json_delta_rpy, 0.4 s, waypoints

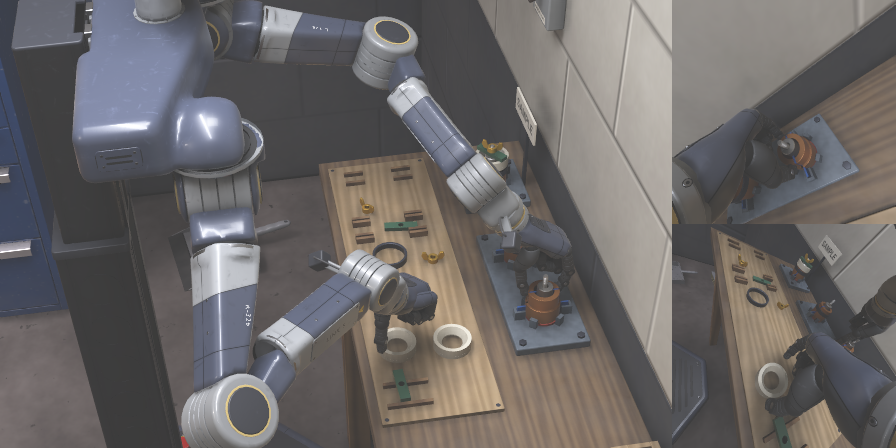R 325 -147 47, -4 4 -100, 67 74 0, 47, tips 15 4 124, 16 89 126, 6 43 74, -10 40 66, -22 39 60. L 567 -112 59, -2 -5 -100, -100 -1 2, 24, tips 13 -20 124, 14 -73 125, 7 -45 63, -10 -43 56, -22 -41 51. Base. Camera 112 -1357 1299, 8 76 -64, 99 -14 -5

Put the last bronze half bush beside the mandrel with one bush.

{"right": {"position": {"x": -1.4, "y": 0.6, "z": -22.8}, "rotation": {"roll": 0.0, "pitch": 0.1, "yaw": -0.5}, "thumb": {"thumb_x": 0.0, "thumb_y": 0.1, "thumb_z": 0.0}, "index": {"index_x": 0.0, "index_y": 0.2, "index_z": 0.0}, "middle": {"middle_x": 0.0, "middle_y": 0.0, "middle_z": 0.1}, "ring": {"ring_x": 0.0, "ring_y": 0.1, "ring_z": 0.0}, "little": {"little_x": 0.2, "little_y": -0.1, "little_z": 0.0}}, "left": {"position": {"x": -0.3, "y": -0.1, "z": 0.4}, "grip": 0.31, "thumb": {"thumb_x": -0.3, "thumb_y": 5.1, "thumb_z": 0.2}, "index": {"index_x": -0.2, "index_y": -4.6, "index_z": 0.2}, "middle": {"middle_x": 0.0, "middle_y": 0.0, "middle_z": -0.1}, "ring": {"ring_x": -0.4, "ring_y": 0.5, "ring_z": -0.3}, "little": {"little_x": 0.4, "little_y": 0.0, "little_z": -0.1}}, "base": {"forward": 0.0, "left": -0.1, "turn_left": 0.0}}
